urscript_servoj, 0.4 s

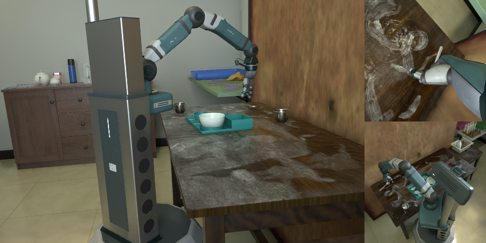R joints 26 43 81 56 -73, 546 -266 69, -40 -44 -80, 55 58 -60, 0, tips 58 49 113, 20 47 122, 5 41 64. Torso joints 510. Base. Camera -892 -1047 315, 73 64 -22, 65 -76 -5
servoj([0.4507, 0.7447, 1.4060, 0.9787, -1.2680])
rq_move(255)
set_thumb([0.058, 0.049, 0.113])
set_index([0.020, 0.047, 0.122])
set_middle([0.005, 0.041, 0.064])
set_torso([0.510])
set_base([0.000, 0.000, 0.0000])

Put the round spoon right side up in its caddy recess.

servoj([0.3717, 0.9538, 1.0640, 1.1211, -1.1707])
set_index([0.021, 0.047, 0.122])
set_base([0.000, 0.000, 0.0001])
